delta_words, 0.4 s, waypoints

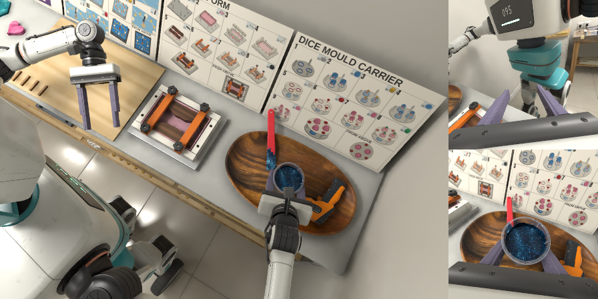R 181 887 221, 18 67 72, 97 0 -25, 72. L -354 816 362, 9 40 -91, -100 7 -7, 75. Base. Camera 962, 0 94 33, 100 0 0

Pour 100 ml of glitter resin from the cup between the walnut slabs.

R left 22 up 49 away 10 ccw 2 close 8 L right 0 B500500500
